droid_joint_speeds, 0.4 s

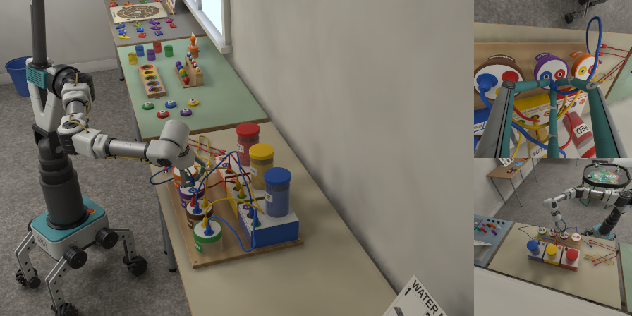R joints 100 130 -85 63 -65 98 86, 123 -769 142, 38 24 -90, 78 44 44, 12, tips 0 -13 197, 10 6 198, -10 7 198. Torso joints 201. Base. Camera -889 -1962 1224, 61 58 -54, 68 -74 -3

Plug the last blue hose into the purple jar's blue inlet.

[0.03, 0.01, -0.06, 0.01, 0.00, -0.04, -0.01, 0.87, 0.000, 0.000, 0.000, 0.000, 0.000, 0.000, 0.000, 0.000, 0.000, 0.000, 0.000, 0.000, 0.000]
